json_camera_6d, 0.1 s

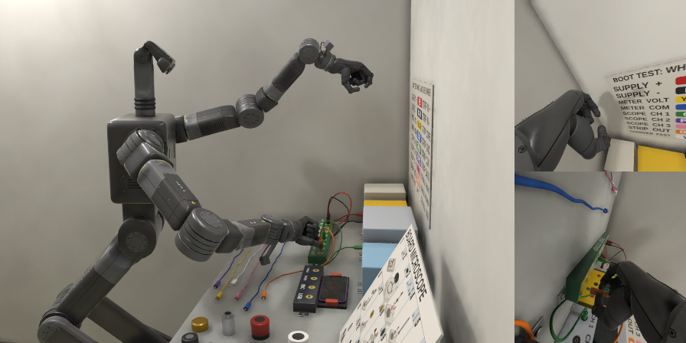R 207 221 1458, 93 35 11, -3 -24 97, 0, tips 18 36 106, 20 57 107, 7 45 63, -10 43 56, -22 42 51. L 350 -267 1553, 44 90 1, -87 43 -23, 8, tips 18 -30 106, 18 -64 108, 6 -43 74, -10 -40 66, -22 -39 59. Base. Camera 1339, -5 -98 -21
{"right": {"position": [0.207, 0.221, 1.458], "rotation": [-0.364, 0.906, 0.217, -0.025, -0.242, 0.970], "gripper": 0.000, "thumb": [0.018, 0.036, 0.106], "index": [0.020, 0.057, 0.107], "middle": [0.007, 0.045, 0.063], "ring": [-0.010, 0.043, 0.056], "little": [-0.022, 0.042, 0.051]}, "left": {"position": [0.350, -0.267, 1.553], "rotation": [0.215, -0.095, -0.972, -0.872, 0.431, -0.234], "gripper": 0.008, "thumb": [0.018, -0.030, 0.106], "index": [0.018, -0.064, 0.108], "middle": [0.006, -0.043, 0.074], "ring": [-0.010, -0.040, 0.066], "little": [-0.022, -0.039, 0.059]}, "base": [0.000, 0.000, 0.000]}

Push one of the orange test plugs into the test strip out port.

{"right": {"position": [0.207, 0.224, 1.458], "rotation": [-0.358, 0.908, 0.218, -0.026, -0.243, 0.970], "gripper": 0.000, "thumb": [0.019, 0.043, 0.104], "index": [0.021, 0.050, 0.103], "middle": [0.007, 0.045, 0.063], "ring": [-0.010, 0.043, 0.055], "little": [-0.021, 0.041, 0.051]}, "left": {"position": [0.350, -0.267, 1.553], "rotation": [0.214, -0.095, -0.972, -0.871, 0.431, -0.234], "gripper": 0.009, "thumb": [0.018, -0.030, 0.106], "index": [0.018, -0.064, 0.108], "middle": [0.007, -0.043, 0.075], "ring": [-0.010, -0.041, 0.065], "little": [-0.021, -0.039, 0.059]}, "base": [0.000, 0.000, 0.000]}
